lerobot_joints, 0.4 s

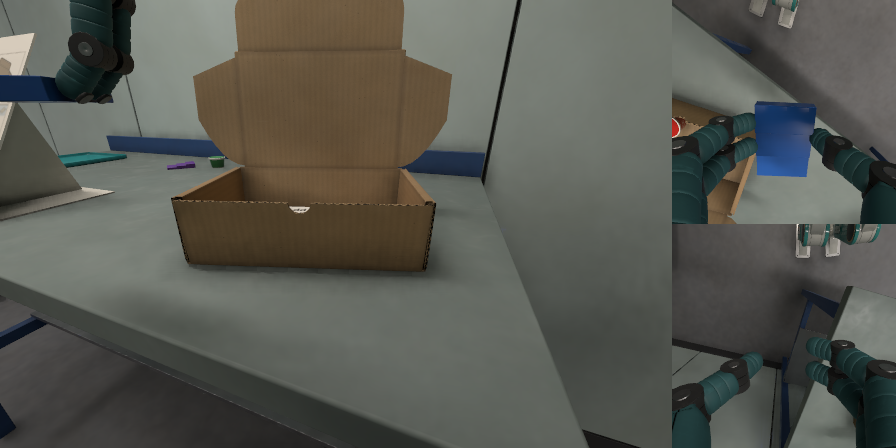R joints 87 86 -36 137 116 -103 -12, 313 -237 184, 1 0 -100, 0 100 0, 36, tips 0 -27 146, 12 26 146, -12 26 147. L joints 94 74 -47 127 109 -104 5, 366 198 175, -1 -1 -100, -30 96 0, 43, tips 0 30 145, 12 -30 147, -12 -30 146. Torso joints 439. Base. Head 4 22. Camera 197 6 154, 92 6 -38, 6 -100 0
{"right_j1.pos": 87.4, "right_j2.pos": 85.5, "right_j3.pos": -35.9, "right_j4.pos": 137.1, "right_j5.pos": 115.8, "right_j6.pos": -102.9, "right_j7.pos": -12.3, "right_grip.pos": 28, "right_thumb_x.pos": 0.0, "right_thumb_y.pos": -26.6, "right_thumb_z.pos": 145.6, "right_index_x.pos": 11.5, "right_index_y.pos": 26.3, "right_index_z.pos": 146.1, "right_middle_x.pos": -11.5, "right_middle_y.pos": 25.9, "right_middle_z.pos": 146.8, "left_j1.pos": 94.4, "left_j2.pos": 74.2, "left_j3.pos": -46.9, "left_j4.pos": 126.7, "left_j5.pos": 109.1, "left_j6.pos": -103.6, "left_j7.pos": 5.0, "left_grip.pos": 34, "left_thumb_x.pos": 0.0, "left_thumb_y.pos": 30.3, "left_thumb_z.pos": 145.1, "left_index_x.pos": 11.5, "left_index_y.pos": -29.9, "left_index_z.pos": 146.7, "left_middle_x.pos": -11.5, "left_middle_y.pos": -29.7, "left_middle_z.pos": 146.0, "t1.pos": 439.2, "forward.pos": 0.0, "left.pos": 0.0, "turn_left.pos": 0.0, "pan.pos": 3.5, "tilt.pos": 22.2}

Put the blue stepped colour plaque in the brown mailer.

{"right_j1.pos": 87.4, "right_j2.pos": 85.6, "right_j3.pos": -35.8, "right_j4.pos": 137.0, "right_j5.pos": 115.8, "right_j6.pos": -102.8, "right_j7.pos": -12.4, "right_grip.pos": 28, "right_thumb_x.pos": 0.0, "right_thumb_y.pos": -26.2, "right_thumb_z.pos": 145.1, "right_index_x.pos": 11.5, "right_index_y.pos": 26.1, "right_index_z.pos": 146.1, "right_middle_x.pos": -11.5, "right_middle_y.pos": 25.8, "right_middle_z.pos": 146.9, "left_j1.pos": 100.7, "left_j2.pos": 58.6, "left_j3.pos": -56.7, "left_j4.pos": 111.9, "left_j5.pos": 100.5, "left_j6.pos": -102.1, "left_j7.pos": -1.8, "left_grip.pos": 22, "left_thumb_x.pos": 0.0, "left_thumb_y.pos": 17.2, "left_thumb_z.pos": 141.9, "left_index_x.pos": 11.5, "left_index_y.pos": -20.6, "left_index_z.pos": 145.1, "left_middle_x.pos": -11.5, "left_middle_y.pos": -20.5, "left_middle_z.pos": 144.0, "t1.pos": 439.0, "forward.pos": 0.0, "left.pos": 0.0, "turn_left.pos": 0.0, "pan.pos": 3.5, "tilt.pos": 22.0}
